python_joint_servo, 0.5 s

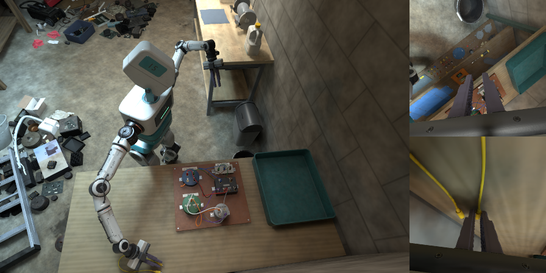R joints 98 86 -133 54 161 -35 108, 470 -726 17, 70 1 -72, -1 100 0, 11. L joints 76 103 -38 119 -58 87 122, 353 366 320, 45 -36 -82, 89 18 41, 20. Torso joints 377. Base. Camera 637 -677 1411, -16 49 -86, 92 39 6
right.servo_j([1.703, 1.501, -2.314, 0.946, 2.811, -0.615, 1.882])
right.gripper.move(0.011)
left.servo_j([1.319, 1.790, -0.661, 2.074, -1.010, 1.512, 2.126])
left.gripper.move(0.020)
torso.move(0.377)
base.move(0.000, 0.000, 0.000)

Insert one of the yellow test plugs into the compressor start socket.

right.servo_j([1.892, 1.587, -2.172, 0.969, 2.370, -0.837, 2.000])
right.gripper.move(0.000)
left.servo_j([1.319, 1.789, -0.660, 2.074, -1.011, 1.513, 2.128])
